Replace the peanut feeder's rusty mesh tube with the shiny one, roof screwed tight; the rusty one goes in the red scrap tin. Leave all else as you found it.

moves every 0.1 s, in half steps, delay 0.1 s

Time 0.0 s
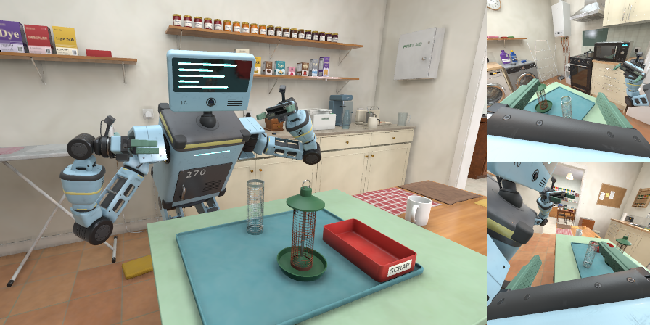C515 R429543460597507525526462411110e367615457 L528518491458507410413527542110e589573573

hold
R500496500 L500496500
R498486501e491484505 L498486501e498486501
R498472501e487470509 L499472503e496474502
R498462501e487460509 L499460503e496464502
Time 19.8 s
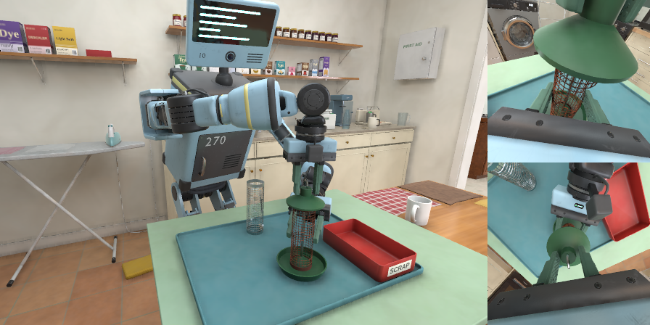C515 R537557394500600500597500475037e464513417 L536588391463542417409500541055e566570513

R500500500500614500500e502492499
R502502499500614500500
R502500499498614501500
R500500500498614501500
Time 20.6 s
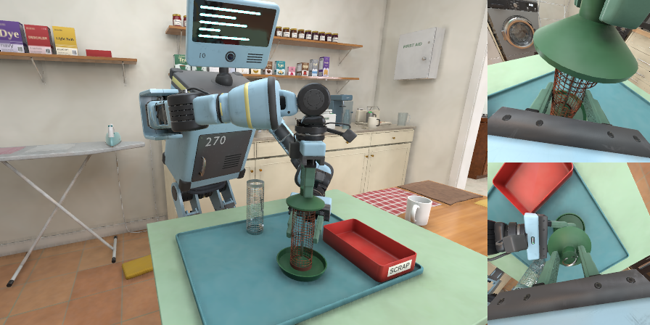C515 R537557394500600500472500404037e464512417 L536588391463542417409500541055e566570513

R502500499498614501500
R502500499500614500500
R500502500500614500500
R499502498500614500500
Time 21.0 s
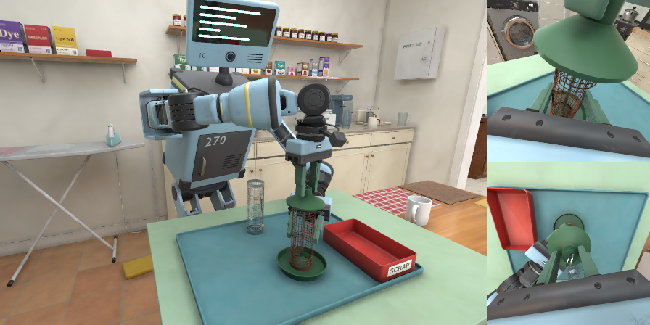C515 R537557394500600500409500458037e464512418 L536588391463542417409500541055e566570513

R499500498498614501500
R500500500498614501500
R500500500500614500500
R500502500500614500500
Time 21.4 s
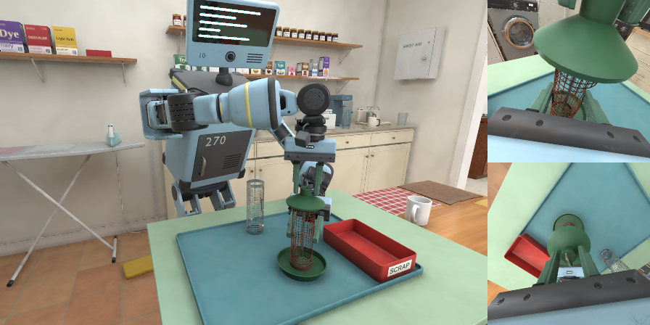C515 R537557394500600499409500541037e464512418 L536588391463542417409500541055e566570513

R500502500500614500500
R502500499500612500500
R502500499500584500500
R500500500500538500500
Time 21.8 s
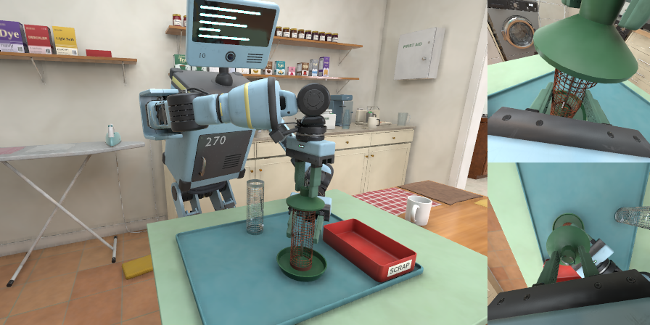C515 R537557394500600500468500595037e464512418 L536588391463542417409500541055e566570513

hold
hold
R500500500501492502463
R499500498501454502500
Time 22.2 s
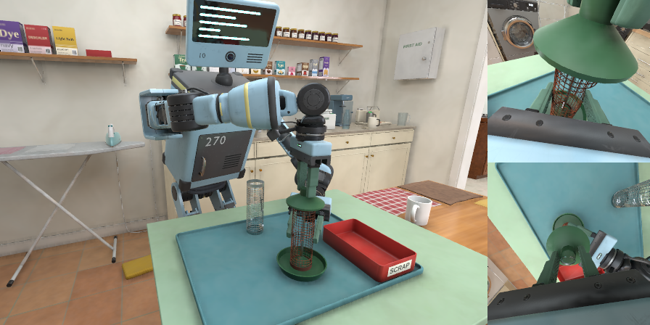C515 R537557394500600500476500597035e464512418 L536588391463542417409500541055e566570513

R500500500500410500500
R500500500502390499500
R499500498502386499500
R499500498502386499500
